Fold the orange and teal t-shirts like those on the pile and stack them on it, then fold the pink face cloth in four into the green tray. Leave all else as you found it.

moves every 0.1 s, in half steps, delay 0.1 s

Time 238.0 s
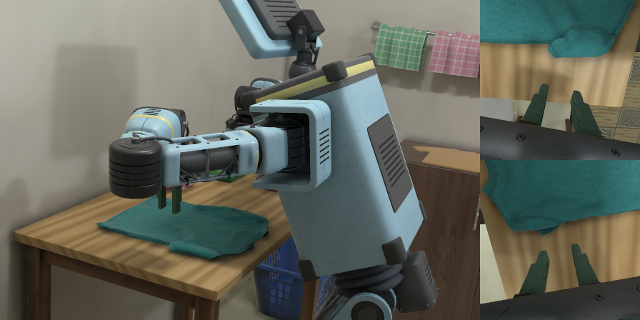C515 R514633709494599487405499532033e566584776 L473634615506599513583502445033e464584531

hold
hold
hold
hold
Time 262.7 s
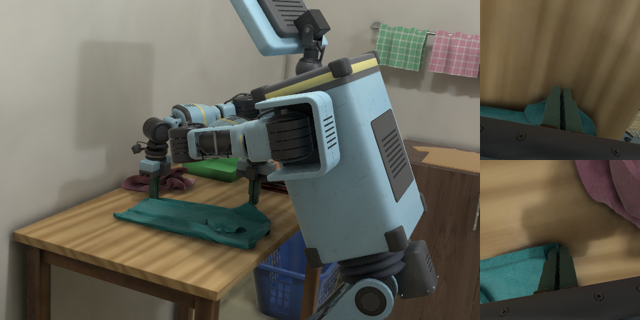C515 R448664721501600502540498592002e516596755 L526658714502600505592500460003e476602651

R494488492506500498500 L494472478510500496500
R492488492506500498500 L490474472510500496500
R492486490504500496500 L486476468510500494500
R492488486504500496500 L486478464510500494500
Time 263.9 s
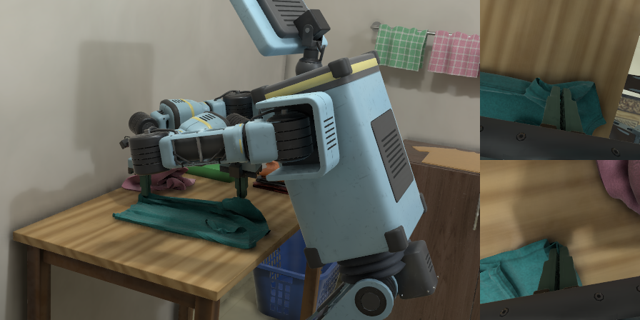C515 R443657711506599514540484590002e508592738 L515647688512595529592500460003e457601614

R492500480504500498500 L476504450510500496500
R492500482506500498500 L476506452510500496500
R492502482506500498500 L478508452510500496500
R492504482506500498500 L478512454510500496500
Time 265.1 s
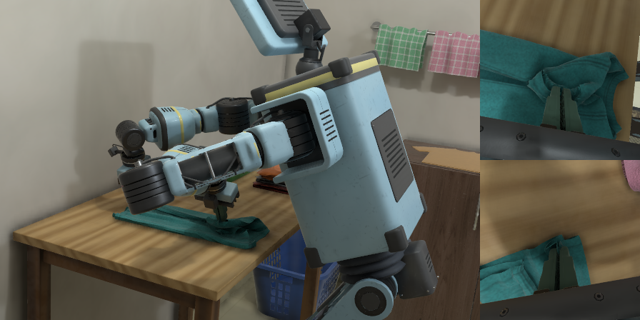C515 R439661702511596525539472588002e504594716 L503657665522584550592500460003e464606565

L496516496
hold
R500500500
hold
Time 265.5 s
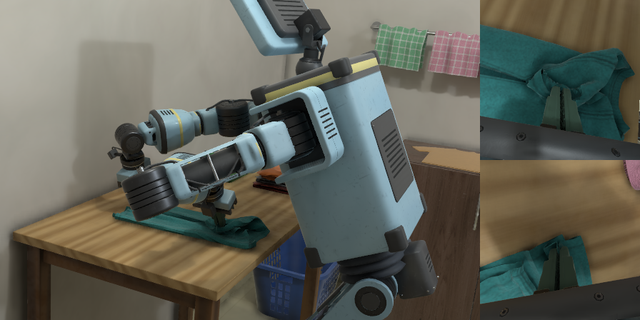C515 R439661702512596527539471588002e504595714 L503659664523582552592500460003e466607562

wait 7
L502500500
hold
L500500500
hold
hold
hold
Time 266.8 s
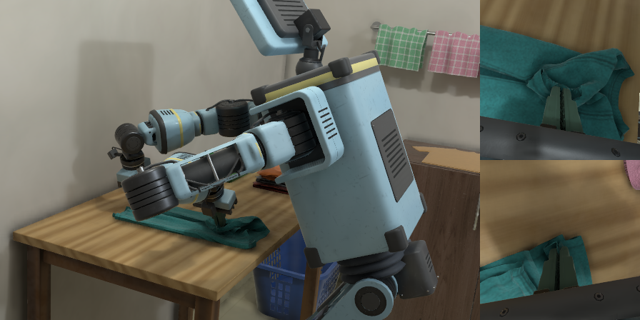C515 R439661702512596527539471588002e504595714 L503659664523582552592500460003e466607562

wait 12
R500500500500500500510 L500500500500500500510
R500500498498500500506 L500500500500500500506
R498500498498500500509 L500498498500500500512
R498500498498500502500 L498498496
R498498496498500502508 L498500496500500500509
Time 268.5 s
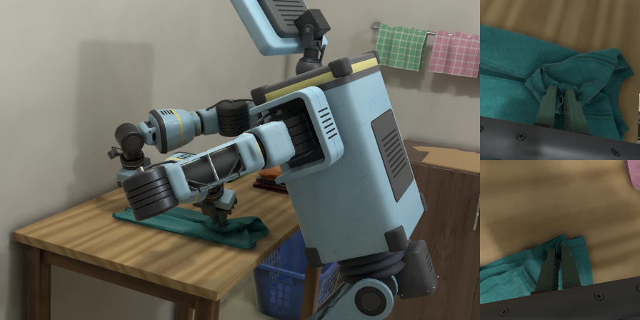C515 R439661701511596526539472588013e504595714 L503659664523582552592500460013e466607562

R498498498498500502500 L500500498
R498496496496500502503 L498498498500500500513
R498490494492500502500 L492490492494500502500
R496484488488498504504 L488482486486500506504
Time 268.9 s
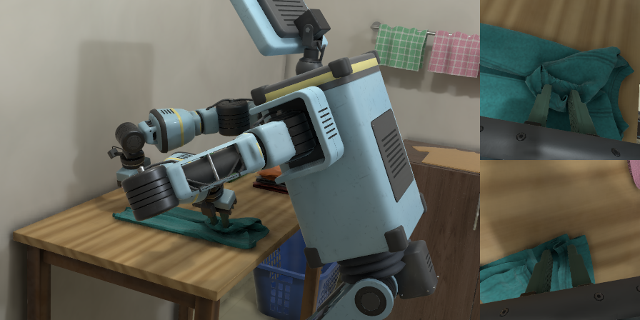C515 R439661701510597523539475589023e504594717 L502658663522583552592500460026e466606561

R496482488488500506500 L486478484482500508500
R496480488488500506503 L484476486480500508504
R496480488486500506500 L484478484480500508500
R496480488486498506500e502484532 L480478484482500508500
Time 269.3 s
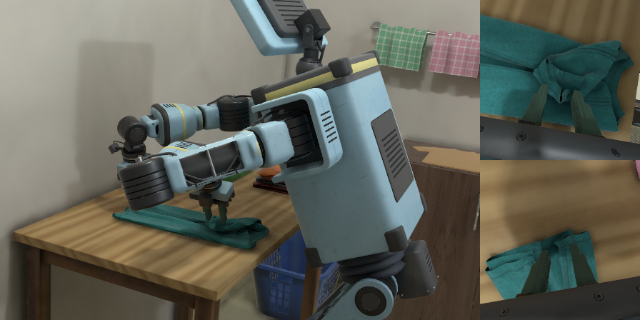C515 R438657698506599514539485591030e505592724 L499653660517590540592500460034e462600566

R506478502490486504500 L466478492486500506500
R516474518492472504500 L448478498488500504500e488466508
R520474526492466502500 L442480500490500504500e490464504
R522474528492466502503 L440480502490500504500e492472506
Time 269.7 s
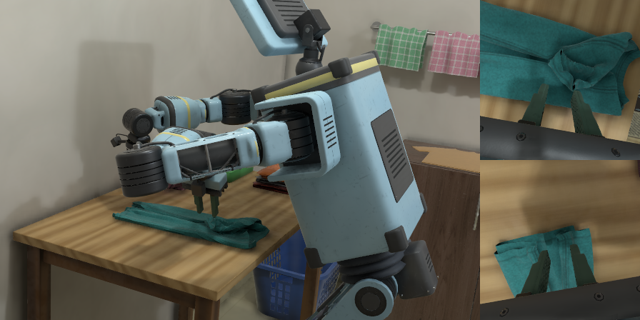C515 R440652699501600507527493596030e507589736 L490649658513594531592500460034e460594567

R522474524492466502500 L440480500490500504500
R522474524492466504500 L440480500490500504500
R522474526492466504500 L440480502490500504500
R522474526494466502500 L440480502490500504500
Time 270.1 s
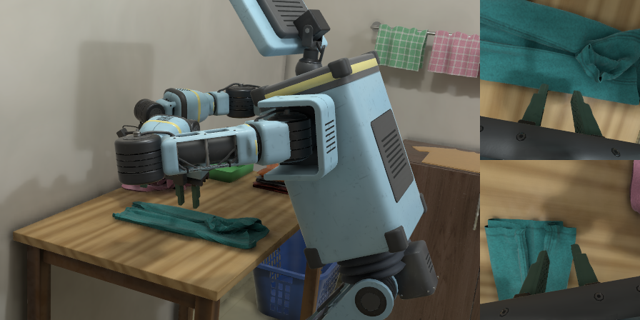C515 R445646705498600501501499600033e512587749 L477644658511597524592500460034e458589569

R522474524494466502500 L440480502490500506500
R522474524492466502503 L440480500490500506503
R522476526492466502500 L442478500490500504500
R520478524494468502500e524488536 L446480502490500504500
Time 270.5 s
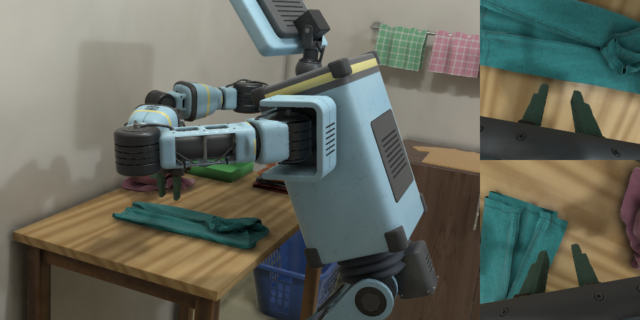C515 R450640710496600495475504597036e517585759 L464640659507598516592500460037e457586573

R512486516496480502500 L466488500
R504494504498492500500
hold
L500500500
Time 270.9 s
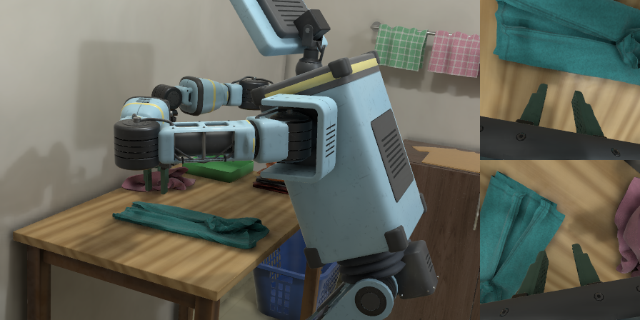C515 R452638713496600492463506593036e519584762 L458638659506599513592500460037e456585574

R500500502
hold
hold
hold
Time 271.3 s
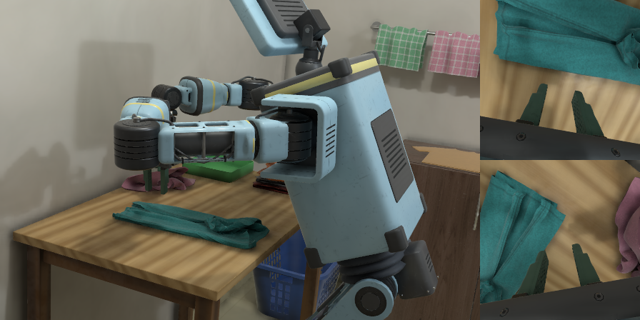C515 R452638713496600492463506593036e519584762 L458638659506599513592500460037e456585574

R494514496498486502500 L482514514500500498500
R486528494496472502503 L464530526500500496500
R482534492496466502500 L458536532500500496500
R484532492496466504500 L458534532500500496503e494512532
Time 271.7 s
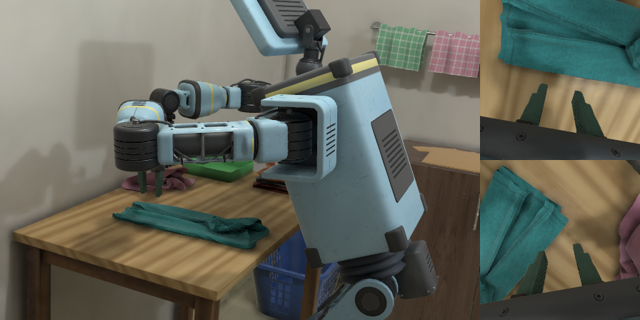C515 R450643712497599489448508585039e518587760 L452643663508599513592498460037e455587579

R486532492496466504500 L460532530500500496500e494510536
R486532494496466504500 L460534530502498496500e496516534
R484532492494466504500 L460534530502498496500e496518538
R484532492494466504503 L458532532500500496500
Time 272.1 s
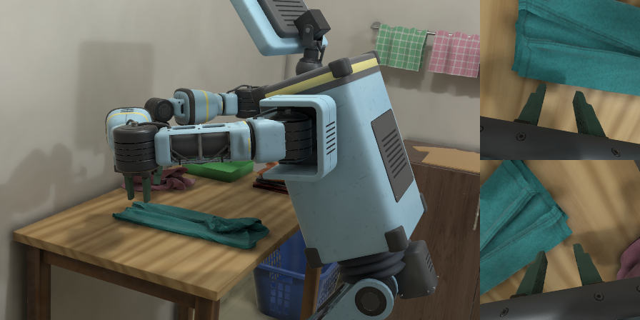C515 R446649710497599484428509569039e516592756 L443650670511598513592495460040e454590587

R486534492496466504500 L460534532500500496500
R486532492496466504500 L460534532502500496500
R486532492496468504500 L460532530502500496503
R486528492496470504500 L462530528
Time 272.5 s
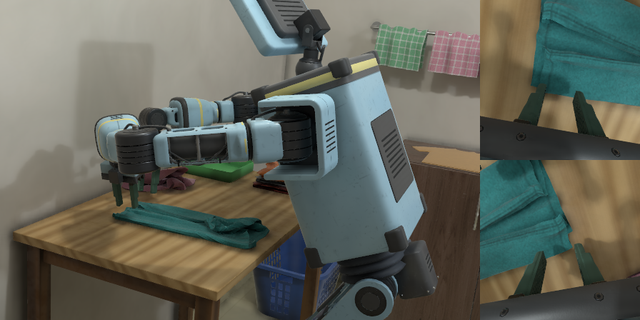C515 R443656708499598480413509548042e514596752 L434657677515598514591492460043e454594598

R492518496498480502500 L478520518500500498500
L492506506
R500500500
hold
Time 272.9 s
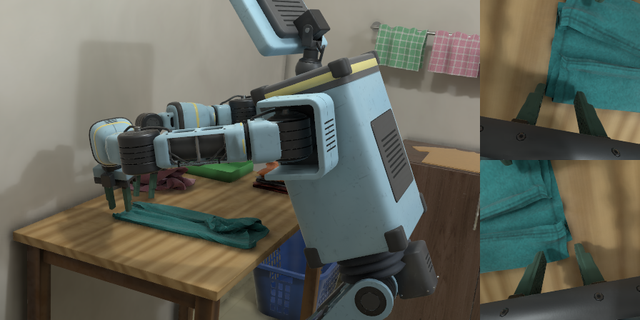C515 R442658708500598479409509540042e513597749 L431660679516598514591491460043e454596602

hold
hold
R500512500 L500512500
R502524500 L498524502
R502530500 L498532502
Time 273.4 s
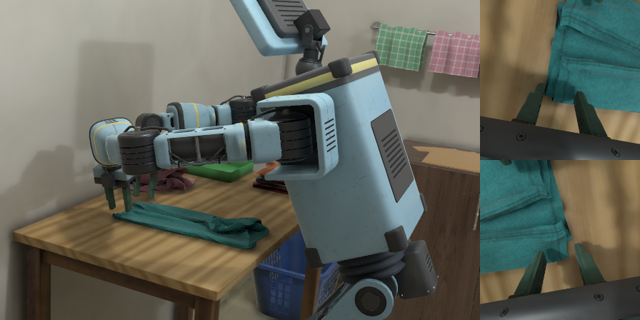C515 R442660708500598479409509540042e513599749 L431661679516598514591491460043e455597602

R500528500 L498528500
R500516500 L500516500
hold
hold
